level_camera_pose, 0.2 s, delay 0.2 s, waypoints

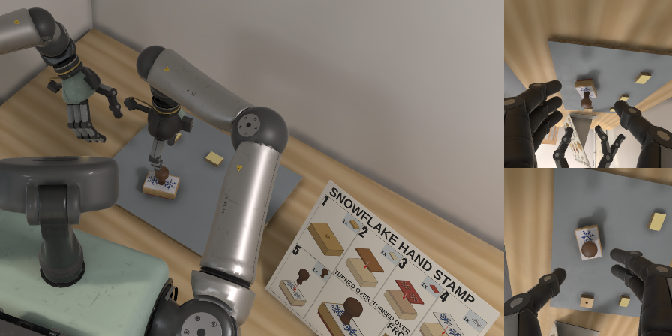R -42 1447 1175, 0 100 0, 32 0 95, 58, tips 0 -38 145, 23 37 147, 0 38 147, -23 95 136. L -180 1458 1254, 50 82 -28, 49 -1 87, 68, tips 0 44 145, 23 -42 147, 0 -42 146, -23 -42 147. Base. Camera 1603, 8 78 62, 99 -10 0
R490862544500600500532500595058t500500500i500500500m500500500r500500500 L455865563550582472549499587068t500500500i500500500m500500500r500500500 B500500500

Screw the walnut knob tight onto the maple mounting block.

R490859544500600499532501595061t500498500i500501500m500501500r500506495 L455865564549582472549499587068
